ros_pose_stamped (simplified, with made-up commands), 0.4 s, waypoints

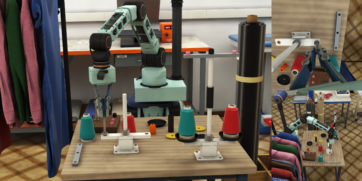R 579 -237 168, 1 0 -100, 27 -96 0, 9. Base. Camera 2078 -131 656, -97 2 -26, 2 100 -2
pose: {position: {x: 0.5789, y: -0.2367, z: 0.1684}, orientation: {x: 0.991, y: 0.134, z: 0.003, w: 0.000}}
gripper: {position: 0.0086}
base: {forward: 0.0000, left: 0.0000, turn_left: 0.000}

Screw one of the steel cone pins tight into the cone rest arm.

pose: {position: {x: 0.5791, y: -0.2356, z: 0.1674}, orientation: {x: 0.956, y: -0.295, z: 0.002, w: -0.003}}
gripper: {position: 0.0000}
base: {forward: -0.0001, left: 0.0000, turn_left: 0.000}
